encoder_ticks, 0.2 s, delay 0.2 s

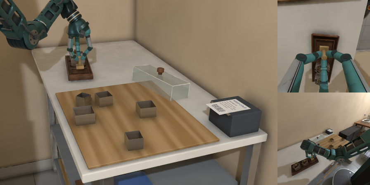R joints -3 32 85 -41 -105 -115, 554 -47 88, 0 1 -100, -20 98 1, 13, tips 0 -13 152, 13 8 152, -13 8 152. Torso joints 667. Camera -629 -808 541, 85 35 -40, 39 -92 2
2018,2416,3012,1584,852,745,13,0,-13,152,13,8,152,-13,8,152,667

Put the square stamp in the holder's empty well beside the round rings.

2019,2407,2985,1591,875,766,0,0,-8,150,5,3,148,-5,3,148,667
